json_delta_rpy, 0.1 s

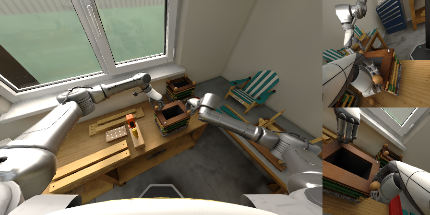R 613 -204 190, 0 0 -100, 96 27 0, 23, tips 15 32 134, 25 71 135, 6 71 135, -11 66 131. L 651 34 192, 1 0 -100, 35 94 0, 23, tips 15 -31 134, 25 -70 135, 6 -71 135, -11 -66 131. Base. Head 0 49. Camera 134 -1 786, 66 0 -75, 0 -100 0

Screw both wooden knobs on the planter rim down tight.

{"right": {"rotation": {"roll": 0.1, "pitch": 0.0, "yaw": -5.3}, "grip": 0.09, "thumb": {"thumb_x": 0.0, "thumb_y": -6.2, "thumb_z": 1.5}, "index": {"index_x": 0.5, "index_y": 4.0, "index_z": 1.0}, "middle": {"middle_x": 0.0, "middle_y": 1.9, "middle_z": 0.4}}, "left": {"rotation": {"roll": 0.0, "pitch": 0.1, "yaw": -5.2}, "grip": 0.10, "thumb": {"thumb_x": 0.0, "thumb_y": 6.0, "thumb_z": 1.5}, "index": {"index_x": 0.5, "index_y": -3.2, "index_z": 1.0}, "middle": {"middle_x": 0.0, "middle_y": -2.6, "middle_z": 0.6}}}
